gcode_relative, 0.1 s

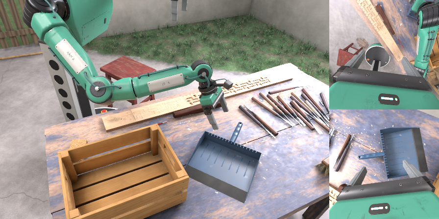R 825 -225 153, 50 -8 -86, -14 -99 1, 109. L 576 -47 472, 0 0 -100, 0 -100 0, 110. Camera 870 -968 798, -27 71 -65, 93 36 1

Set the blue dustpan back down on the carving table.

T1 G91 G1 X-1.0 Y0.9 Z6.0 A0.0 B0.0 C0.0 S110.0
